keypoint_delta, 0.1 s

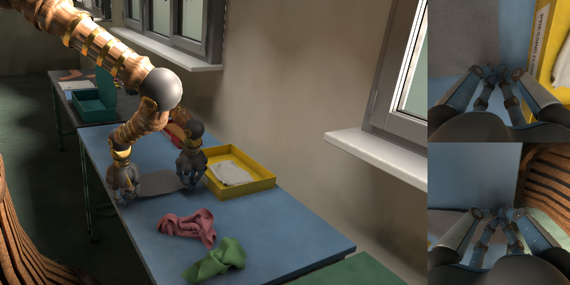R -301 781 1190, -3 98 20, -96 -8 28, 4, tips 0 -12 179, 11 -2 179, -1 12 179, -13 3 179. L -55 780 1325, -3 98 20, 29 -18 94, 3, tips 0 10 181, 13 1 180, 0 -13 181, -9 -1 183. Base. Camera 808, 2 40 92, 100 -6 0

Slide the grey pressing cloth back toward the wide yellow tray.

R500497501558506480443497514t500461501i541502502m501536502r461497501 L499496502519491553485511438t500541500i538499500m500462500r459501499 B500500500
